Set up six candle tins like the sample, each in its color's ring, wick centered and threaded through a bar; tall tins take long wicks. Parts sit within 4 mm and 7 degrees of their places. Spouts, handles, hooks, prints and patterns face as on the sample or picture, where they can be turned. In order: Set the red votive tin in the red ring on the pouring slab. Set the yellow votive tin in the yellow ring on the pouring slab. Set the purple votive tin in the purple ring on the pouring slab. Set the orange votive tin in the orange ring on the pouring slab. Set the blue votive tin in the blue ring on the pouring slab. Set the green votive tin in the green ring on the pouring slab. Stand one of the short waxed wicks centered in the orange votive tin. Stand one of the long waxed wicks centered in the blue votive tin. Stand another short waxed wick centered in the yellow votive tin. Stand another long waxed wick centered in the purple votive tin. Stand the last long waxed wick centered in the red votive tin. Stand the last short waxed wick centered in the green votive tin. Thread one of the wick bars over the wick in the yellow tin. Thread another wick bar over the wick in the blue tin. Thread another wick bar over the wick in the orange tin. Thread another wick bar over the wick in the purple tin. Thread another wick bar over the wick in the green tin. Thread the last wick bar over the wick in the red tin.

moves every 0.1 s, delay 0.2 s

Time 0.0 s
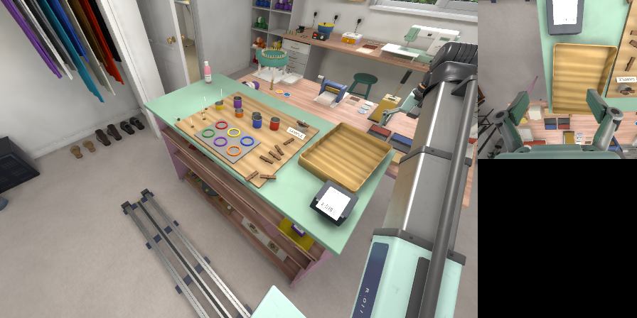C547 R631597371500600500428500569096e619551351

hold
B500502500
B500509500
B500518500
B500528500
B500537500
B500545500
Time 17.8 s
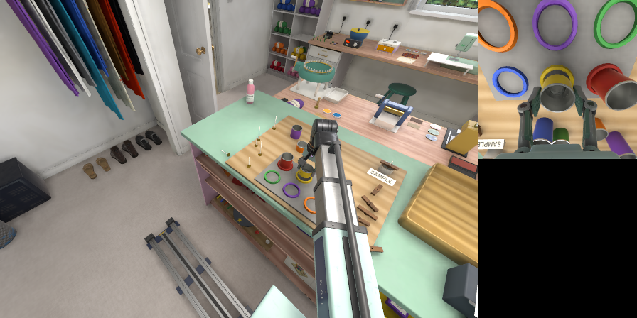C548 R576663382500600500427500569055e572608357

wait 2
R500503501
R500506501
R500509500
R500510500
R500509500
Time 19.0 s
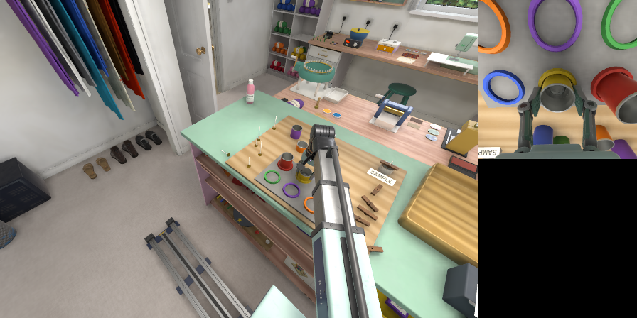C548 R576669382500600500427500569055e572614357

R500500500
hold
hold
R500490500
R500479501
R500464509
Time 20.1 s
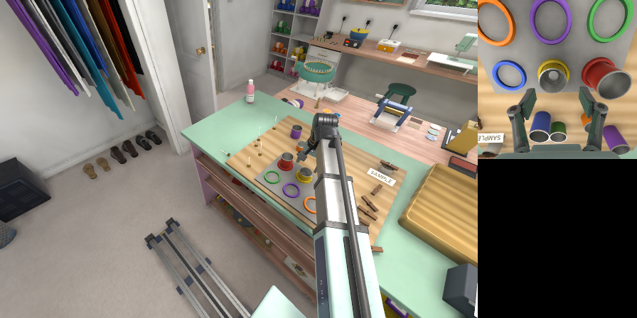C548 R577657387500600500427500569075e572604362

R505497577
R506500577
R506503578
R506504577
R506505577
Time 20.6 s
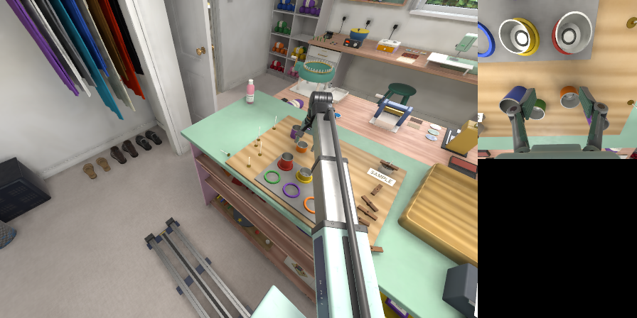C548 R578652414500600500427500569075e575599390

R505505576
R505506572
R505508565
R504511548
R502513530
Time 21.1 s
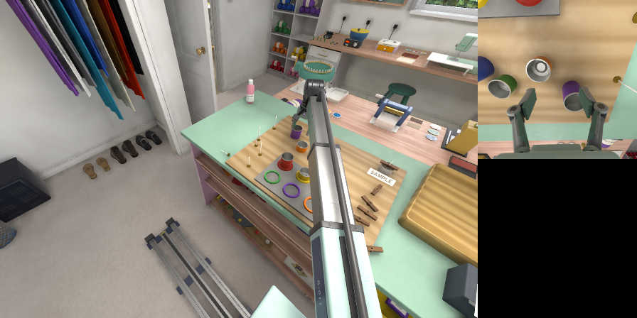C548 R580654444500600500427500569075e577600420

R501511515
hold
R500503502
hold
hold
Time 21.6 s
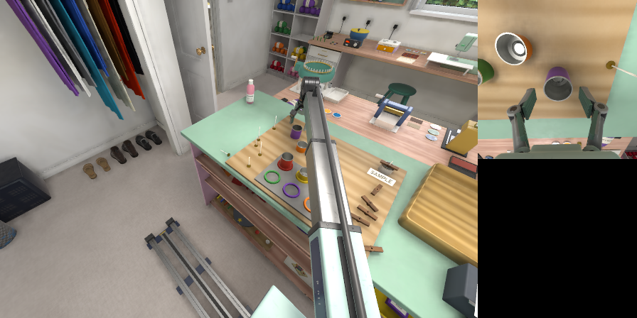C548 R581658457500600500427500569075e578604432

R500505500
R500510500
R500516500
R500518500
R500517500
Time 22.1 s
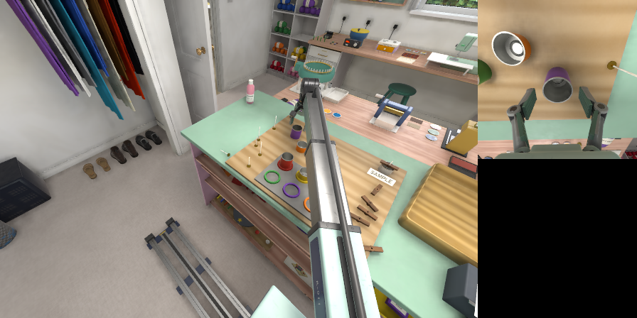C548 R581660457500600500427500569075e578605432

R500513500
hold
hold
hold
R500501500500500500475
